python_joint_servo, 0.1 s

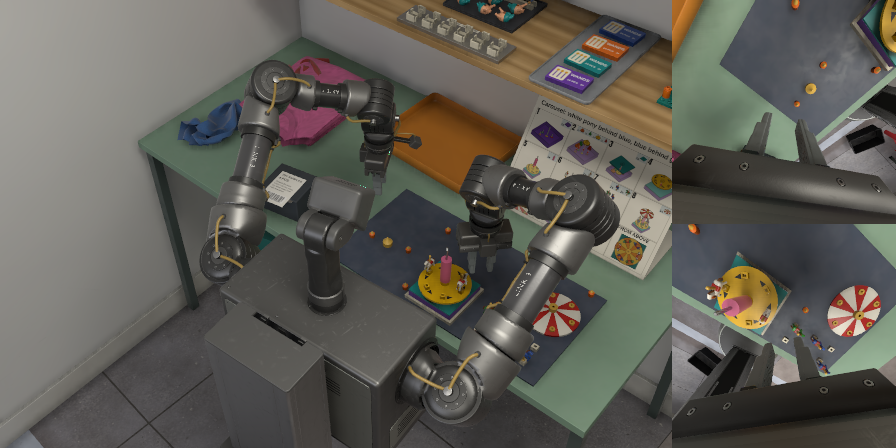R joints 123 10 -114 108 -63 26 -35, 474 -77 169, 0 0 -100, 68 -74 0, 28. L joints 122 26 -128 92 -66 28 -95, 571 264 158, 0 0 -100, -92 -39 0, 34. Torso joints 626. Base. Camera -653 -635 1566, 53 46 -71, 61 -79 -5
right.servo_j([2.151, 0.170, -1.989, 1.878, -1.099, 0.454, -0.617])
right.gripper.move(0.028)
left.servo_j([2.136, 0.451, -2.238, 1.610, -1.152, 0.488, -1.652])
left.gripper.move(0.034)
torso.move(0.626)
base.move(0.000, 0.000, 0.000)

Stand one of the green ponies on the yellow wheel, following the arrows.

right.servo_j([2.116, 0.218, -2.093, 1.953, -1.013, 0.356, -1.034])
left.servo_j([2.135, 0.451, -2.239, 1.609, -1.152, 0.487, -1.654])
